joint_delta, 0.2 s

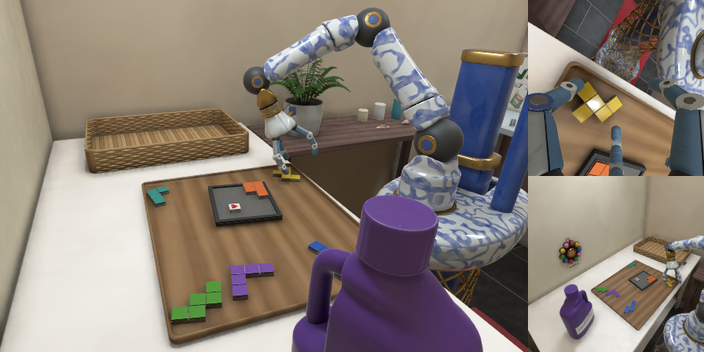R joints 94 38 49 98 -27 87 -110, 225 -326 64, -33 33 -89, 31 92 23, 102, tips 0 -59 147, 51 30 147, -51 30 147. Torso joints 499. Camera 962 347 471, -61 -67 -42, -75 67 2

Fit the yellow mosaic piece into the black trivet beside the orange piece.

R500502495505496494505499t500500500i500500500m500500500
